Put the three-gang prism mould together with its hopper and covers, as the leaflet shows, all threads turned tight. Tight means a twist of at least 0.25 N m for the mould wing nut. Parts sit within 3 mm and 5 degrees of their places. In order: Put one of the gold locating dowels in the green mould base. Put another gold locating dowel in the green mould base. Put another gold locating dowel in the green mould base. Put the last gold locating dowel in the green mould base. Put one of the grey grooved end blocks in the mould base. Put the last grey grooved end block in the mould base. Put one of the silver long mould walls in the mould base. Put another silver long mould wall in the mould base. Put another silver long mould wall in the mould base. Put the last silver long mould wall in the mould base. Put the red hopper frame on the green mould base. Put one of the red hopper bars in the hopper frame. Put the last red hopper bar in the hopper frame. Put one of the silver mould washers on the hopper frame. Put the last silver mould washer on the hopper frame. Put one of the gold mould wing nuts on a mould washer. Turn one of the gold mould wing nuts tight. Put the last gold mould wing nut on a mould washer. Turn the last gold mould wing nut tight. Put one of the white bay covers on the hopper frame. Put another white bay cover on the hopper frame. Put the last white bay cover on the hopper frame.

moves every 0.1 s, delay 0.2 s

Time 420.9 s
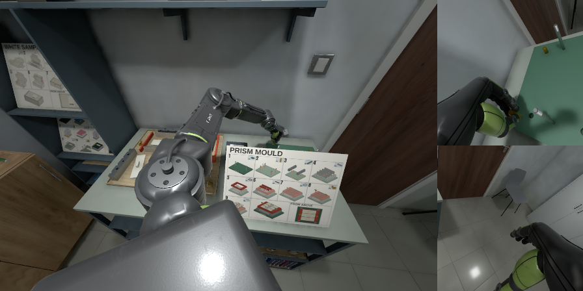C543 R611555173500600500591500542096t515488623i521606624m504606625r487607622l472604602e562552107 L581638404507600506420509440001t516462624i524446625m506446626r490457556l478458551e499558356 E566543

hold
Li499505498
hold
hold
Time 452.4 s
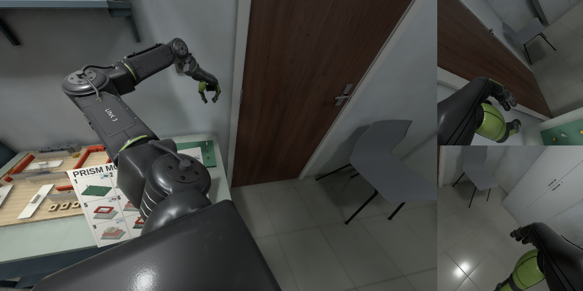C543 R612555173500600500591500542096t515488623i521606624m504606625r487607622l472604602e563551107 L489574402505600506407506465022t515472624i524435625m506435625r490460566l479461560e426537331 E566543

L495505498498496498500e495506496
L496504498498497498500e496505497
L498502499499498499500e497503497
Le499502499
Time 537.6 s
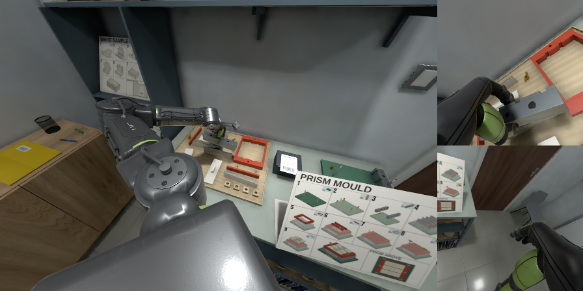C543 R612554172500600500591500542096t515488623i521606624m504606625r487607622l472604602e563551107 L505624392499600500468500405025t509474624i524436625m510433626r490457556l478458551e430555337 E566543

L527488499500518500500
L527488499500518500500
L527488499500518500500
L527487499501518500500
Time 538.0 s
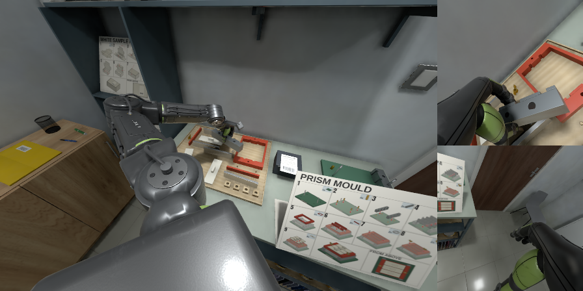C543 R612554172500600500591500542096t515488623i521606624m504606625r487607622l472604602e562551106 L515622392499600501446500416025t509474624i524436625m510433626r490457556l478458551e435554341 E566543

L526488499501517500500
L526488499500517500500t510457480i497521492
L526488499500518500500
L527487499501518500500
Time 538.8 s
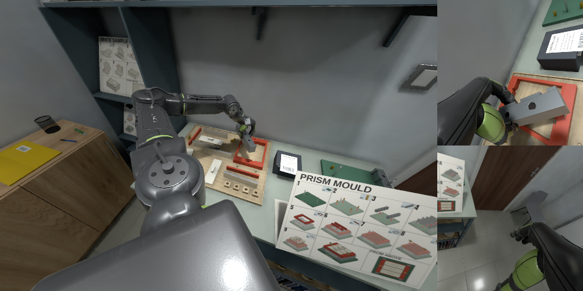C543 R611554172500600500591500542096t515488623i521606624m504606625r487607622l472604602e562551106 L540618393499600501409500460025t509474624i525436625m511433626r490457556l478458551e451554351 E566543

L526487498501518499500
L526487498501518500500
L526487499501518500500t511457479
L525487499501517500500
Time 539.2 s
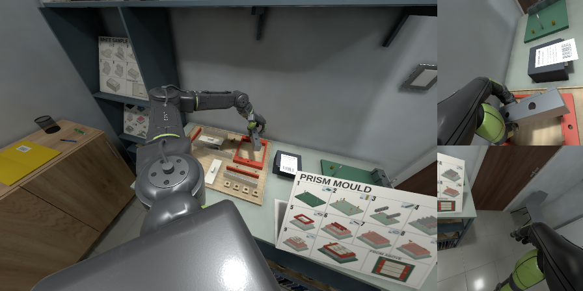C543 R611554172500600500591500542096t515488623i521606624m504606625r487607622l472604602e562551106 L550616393500600502401500483025t509474624i525436625m511433626r490457556l478458551e463554355 E566543

Re501500500 L523489498501515500500e531498505
L519491497500513499500e528498504
L513496498500510499500e522502502
L509502498501507500500e518501502
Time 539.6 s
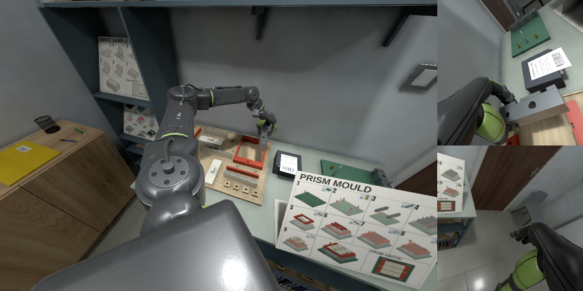C543 R611554172500600500591500542096t515488623i521606624m504606625r487607622l472604602e562551106 L562614393501600502400500510025t510474624i525436625m511433626r490457556l478458551e475554357 E566543

L504506498
L502504498501501500500
L499502498
L500498498500500499500
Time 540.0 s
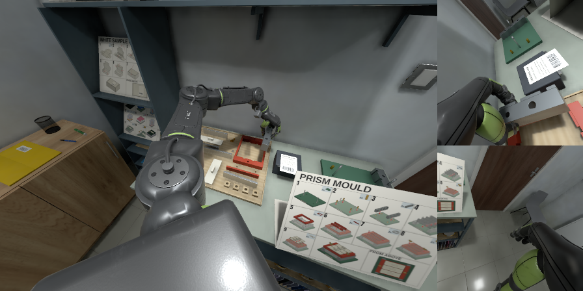C543 R611554172500600500591500542096t515488623i521606624m504606625r487607622l472604602e562551106 L565618393500600503401500516025t510474624i525436625m511433626r490457556l478458551e480555357 E566543

hold
hold
hold
hold
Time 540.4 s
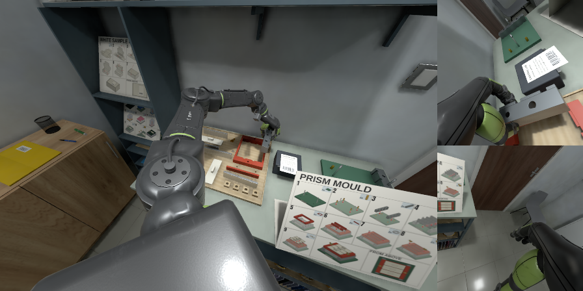C543 R611554172500600500591500542096t515488623i521606624m504606625r487607622l472604602e562551106 L565620393501600503401501517025t510474624i525436625m511433626r490457556l478458551e481556357 E566543

hold
L497492497
hold
hold
hold
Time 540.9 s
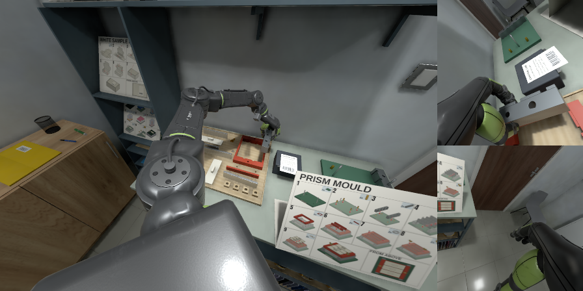C543 R611554172500600500591500542096t515488623i521606624m504606625r487607622l472604602e562551106 L564620393501600503401501517025t510474624i525436625m511433626r490457556l478458551e480556357 E566543

hold
hold
L499492498 B501499499
B502498498
B503498497
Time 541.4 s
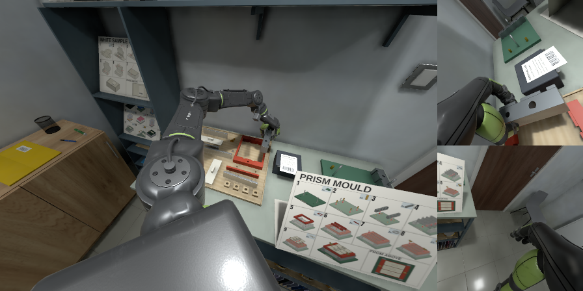C543 R611554172500600500591500542096t515488623i521606624m504606625r487607622l472604602e562551106 L564620393501600503401501517025t510474624i525436625m511433626r490457556l478458551e480556357 E566543

B504497496
B506496495
B507496495
B507495494
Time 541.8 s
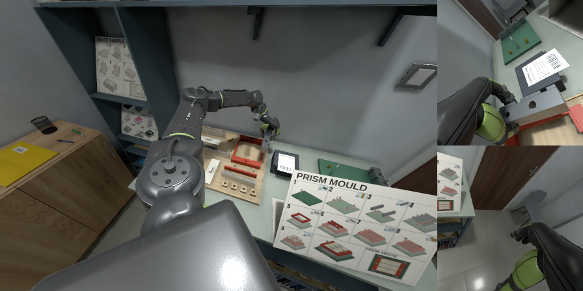C543 R611554172500600500591500542096t515488623i521606624m504606625r487607622l472604602e562551106 L565620393501600503401501517025t510474624i525436625m511433626r490457556l478458551e480556357 E566543

B507494493
B508494492
B509494491
B510493490
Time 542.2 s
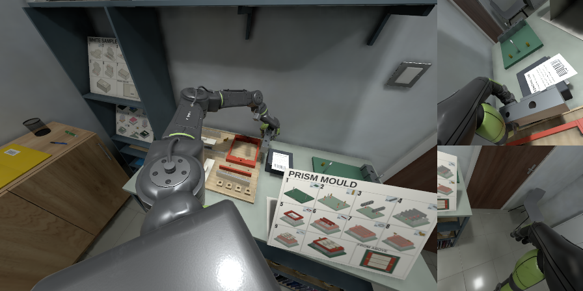C543 R611554172500600500591500542096t515488623i521606624m504606625r487607622l472604602e562551106 L564620393501600503401501517025t510474624i525436625m511433626r490457556l478458551e480556357 E566543

B511492490
B512492490
B512491489
B512491489
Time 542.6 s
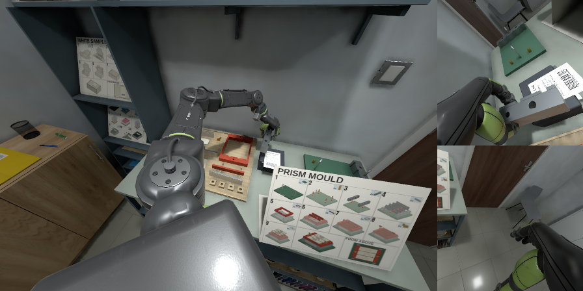C543 R611554172500600500591500542096t515488623i521606624m504606625r487607622l472604602e562551106 L564620393501600503401501517025t510474624i525436625m511433626r490457556l478458551e480556357 E566543

B512491489
B513491488
B513490487
B514490487
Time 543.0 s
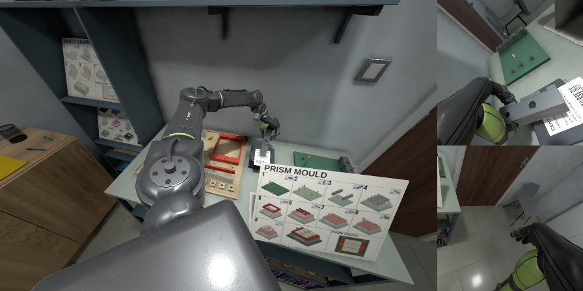C543 R611554172500600500591500542096t515488623i521606624m504606625r487607622l472604602e562551106 L564620393501600503401501517025t510474624i525436625m511433626r490457556l478458551e480556357 E566543

B514490488
B514490488
B513490488
B513490488
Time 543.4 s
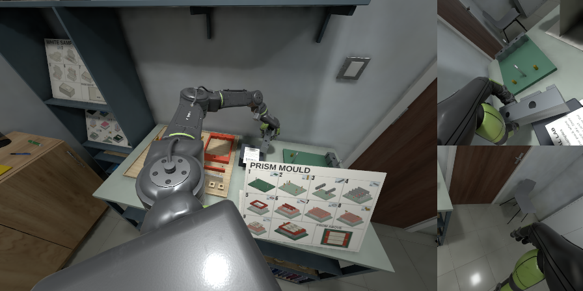C543 R611554172500600500591500542096t515488623i521606624m504606625r487607622l472604602e562551106 L564620393501600503401501517025t510474624i525436625m511433626r490457556l478458551e480556357 E566543

B513491488
B513491488
B512491488
B512491489
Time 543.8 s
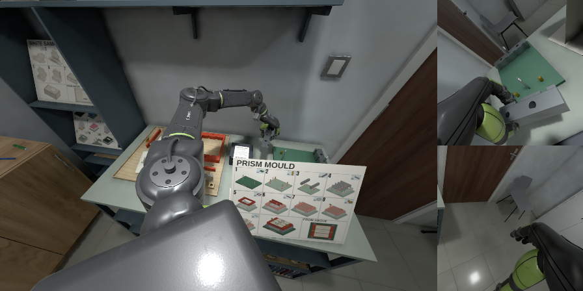C543 R611554172500600500591500542096t515488623i521606624m504606625r487607622l472604602e562551106 L564620393501600503401501517025t510474624i525436625m511433626r490457556l478458551e480556357 E566543

B512492489
B511492490
B510492490
B510493491
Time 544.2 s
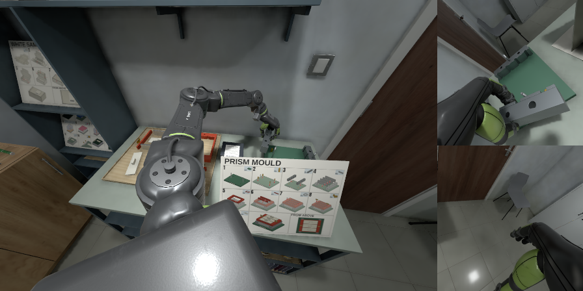C543 R611554172500600500591500542096t515488623i521606624m504606625r487607622l472604602e561551106 L564620393501600503401501517025t510474624i525436625m511433626r490457556l478458551e480556357 E566543

B509494492
B508494493
B507494493
B507495494
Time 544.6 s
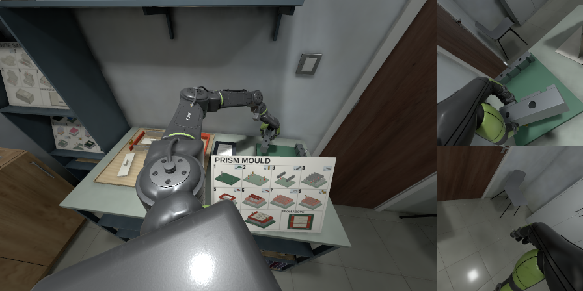C543 R611554172500600500591500542096t515488623i521606624m504606625r487607622l472604602e562551106 L564620393501600503401501517025t510474624i525436625m511433626r490457556l478458551e480556357 E566543

B506496495
B505497495
B503498496
B502498498
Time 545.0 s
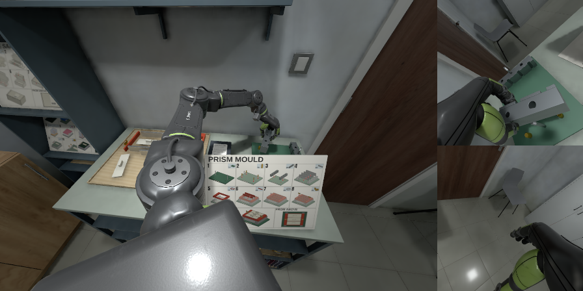C543 R611554172500600500591500542096t515488623i521606624m504606625r487607622l472604602e561551106 L564620393501600503401501517025t510474624i525436625m511433626r490457556l478458551e479556357 E566543

B502499499
hold
hold
hold
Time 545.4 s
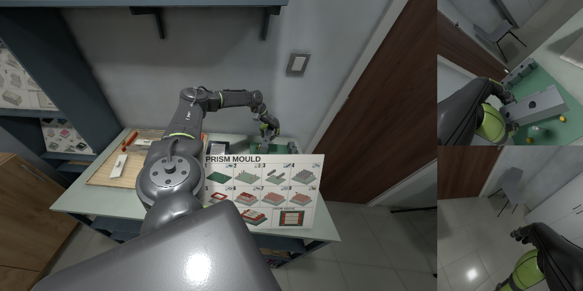C543 R611554172500600500591500542096t515488623i521606624m504606625r487607622l472604602e562551106 L564620393501600503401501517025t510474624i525436625m511433626r490457556l478458551e480556357 E566543

hold
hold
L497493497500498499500
L494493496500495499500
L490493495500491498500
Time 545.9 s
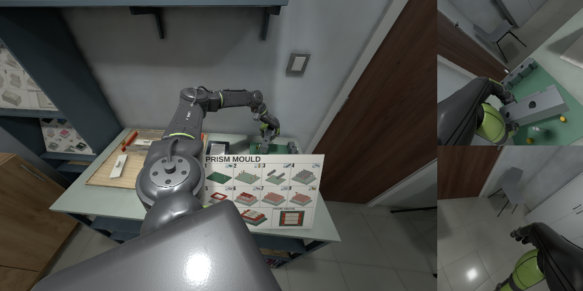C543 R611554172500600500591500542096t515488623i521606624m504606625r487607622l472604602e562551106 L564620393501600503401501516025t510474624i525436625m511433626r490457556l478458551e479556357 E566543

L488493494499488497500
L487493494499488497500
L489493494499490497500
L493495495499493498500
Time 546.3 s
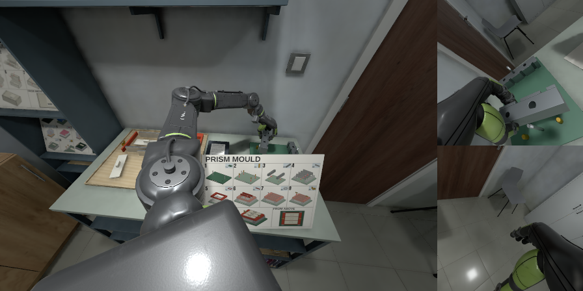C543 R611554172500600500591500542096t515488623i521606624m504606625r487607622l472604602e562551106 L559620391504600501400504500025t510474624i525436625m511433626r490457556l478458551e470555356 E566543

L496497497500496499500
L498497498
L499496499
L499495498500500500500
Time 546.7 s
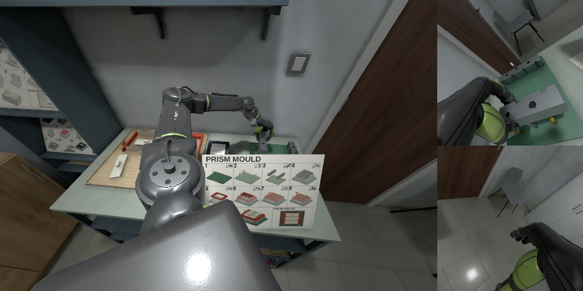C543 R611554172500600500591500542096t515488623i521606624m504606625r487607622l472604602e562551106 L558622391506600501401506492025t510474624i525436625m511433626r490457556l478458551e467555356 E566543

hold
hold
hold
hold
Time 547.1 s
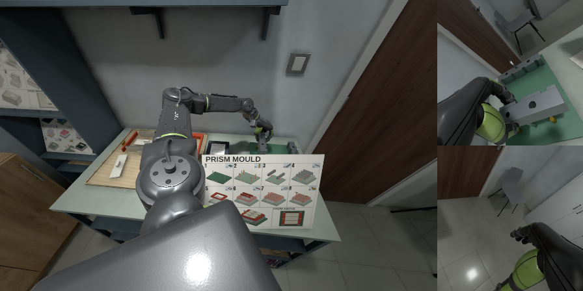C543 R611554172500600500591500542096t515488623i521606624m504606625r487607622l472604602e562551106 L557622391506600500401506492025t510474624i525436625m511433626r490457556l478458551e467555356 E566543

hold
L500494499
L500497499
L499498498
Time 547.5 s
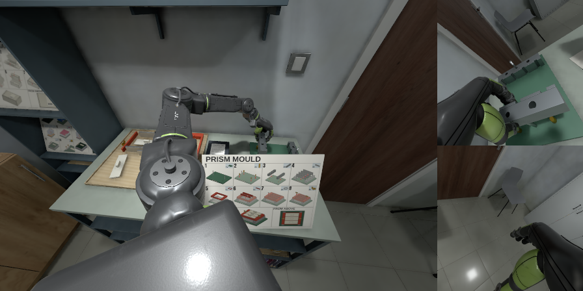C543 R611554172500600500591500542096t515488623i521606624m504606625r487607622l472604602e562551106 L558623391506600501401506492025t510474624i525436625m511433626r490457556l478458551e467555356 E566543

L499498498
L499498498
L499498498
L499498498
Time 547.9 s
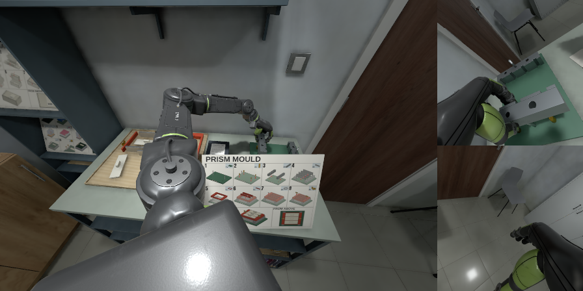C543 R611554172500600500591500542096t515488623i521606624m504606625r487607622l472604602e562551106 L558625391506600500401506492025t510474624i525436625m511433626r490457556l478458551e467556356 E566543

L500498498
L500498498
L499498498
L499498498
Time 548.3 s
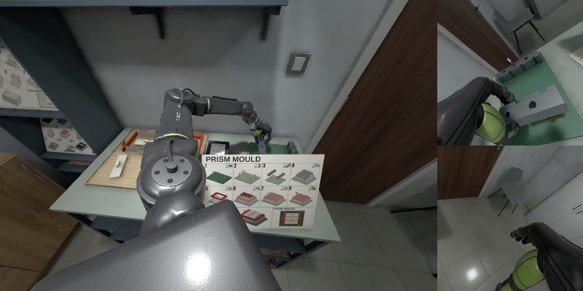C543 R611554172500600500591500542096t515488623i521606624m504606625r487607622l472604602e562551106 L558627391506600501401506492025t510474624i525436625m511433626r490457556l478458551e468557356 E566543

L499498498
L499498498
L500498498
L500498498
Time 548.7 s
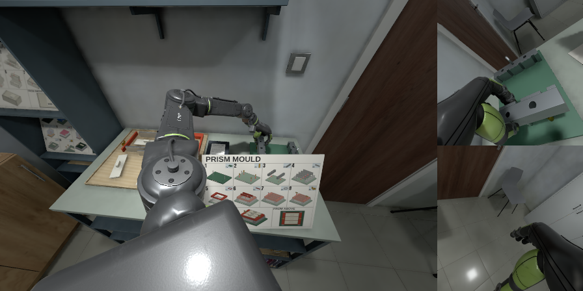C543 R611554172500600500591500542096t515488623i521606624m504606625r487607622l472604602e562551106 L557630391506600500401506492025t510474624i525436625m511433626r490457556l478458551e469557356 E566543

L499498498
L499498498
L499498498
L499498498
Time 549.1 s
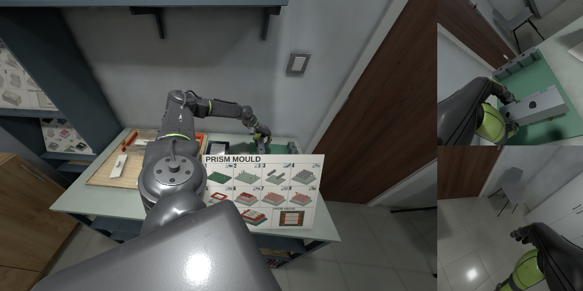C543 R611554172500600500591500542096t515488623i521606624m504606625r487607622l472604602e562551106 L558632391506600501401506492025t510474624i525436625m511433626r490457556l478458551e469558356 E566543

L499498498
L500498498
L500498498
L499498498
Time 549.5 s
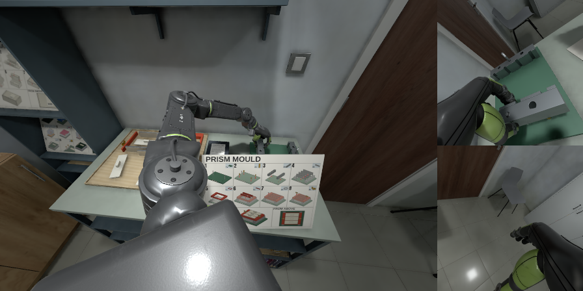C543 R611554172500600500591500542096t515488623i521606624m504606625r487607622l472604602e562551106 L558635391506600501401506492025t510474624i525436625m511433626r490457556l478458551e470559356 E566543

L499498498
L499498498
L499498498
L499498498
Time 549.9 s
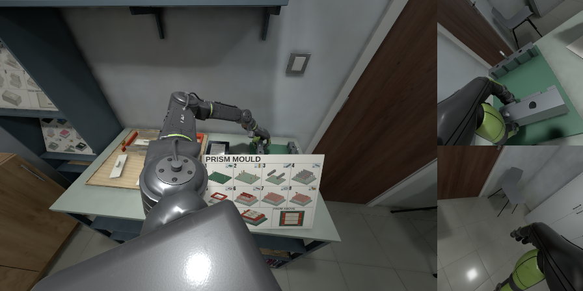C543 R611554172500600500591500542096t515488623i521606624m504606625r487607622l472604602e562551106 L558637391506600501401506492025t510474624i525436625m511433626r490457556l478458551e471559356 E566543

L499498498
L499498498
L499499498
L500498498
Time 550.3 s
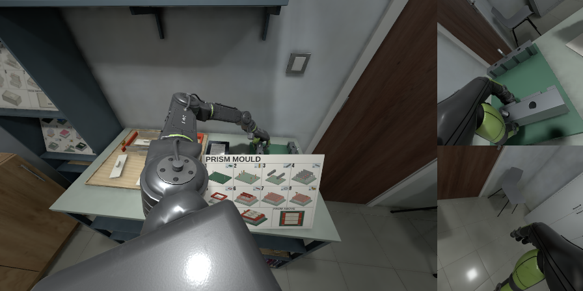C543 R611554172500600500591500542096t515488623i521606624m504606625r487607622l472604602e562551106 L557639391506600501401506492025t510474624i525436625m511433626r490457556l478458551e472560356 E566543

L500498498
L499498498
L499498498
L499498498
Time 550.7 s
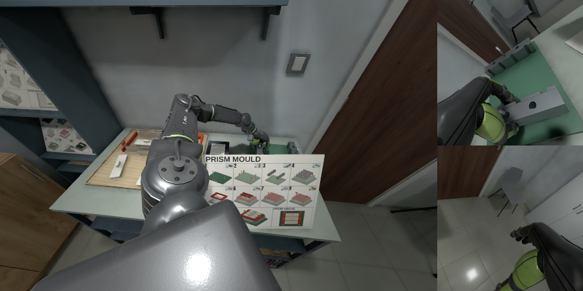C543 R611554172500600500591500542096t515488623i521606624m504606625r487607622l472604602e562551106 L558641391506600501401506492025t510474624i525436625m511433626r490457556l478458551e472561356 E566543

L499498498
L499499498
L499499498
L499498498
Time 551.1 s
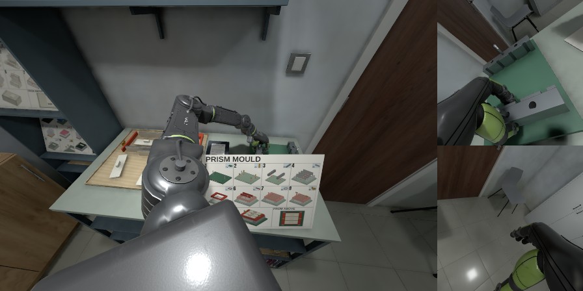C543 R611554172500600500591500542096t515488623i521606624m504606625r487607622l472604602e562551106 L558644391506600501401506492025t510474624i525436625m510433626r490457556l478458551e473562356 E566543

L499499498
L499500498
L500494499500500500500
hold
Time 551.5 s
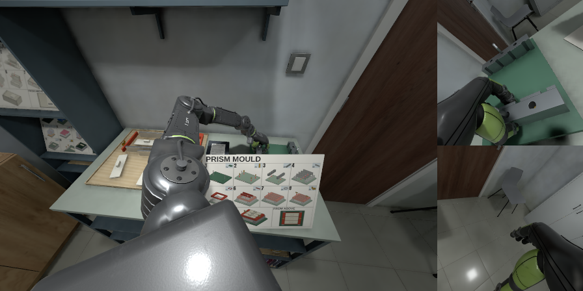C543 R611554172500600500591500542096t515488623i521606624m504606625r487607622l472604602e562551107 L558645391507600501401507492025t510474624i525436625m510433626r490457556l478458551e474563357 E566543

L499494499
L499494498
hold
hold
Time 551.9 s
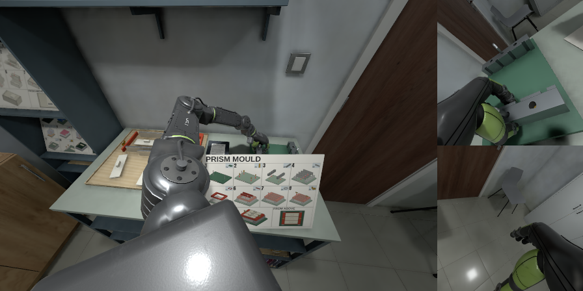C543 R611554172500600500591500542096t515488623i521606624m504606625r487607622l472604602e562551106 L558645391507600501401507492025t510474624i525436625m510433626r490457556l478458551e474563356 E566543

L499493498
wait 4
L499498498t506474492i497512496m497513495
Lt501498500i500501500m500501500
Lt500502500i500498500m500498500
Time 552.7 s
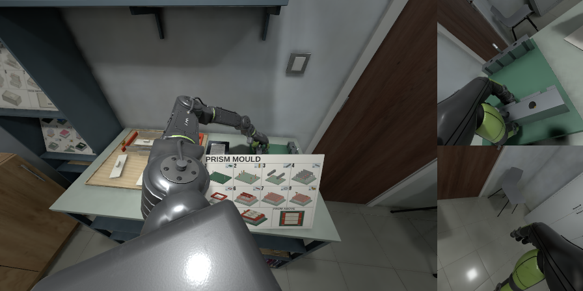C543 R611554172500600500591500542096t515488623i521606624m504606625r487607622l472604602e562551106 L558645391507600501401507492025t510474624i525436625m510433626r490457556l478458551e473563356 E566543

Lt500503500i501496500m501496500
L499499499t502507500i500491500m500492499r500501502l500501501
Lt504509500i499490500m498492499r500502503l501502503
Lt504505500m497495499r500503504l501502506
